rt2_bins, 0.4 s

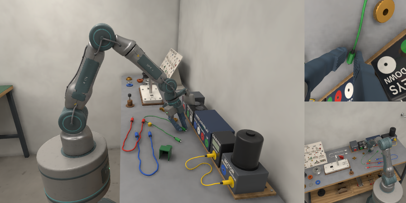R 577 87 17, 38 -3 -93, 78 55 30, 21. Base. Camera 425 -893 586, -2 92 -40, 100 2 0

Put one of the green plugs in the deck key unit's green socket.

0 127 127 126 129 129 126 234 128 128 128
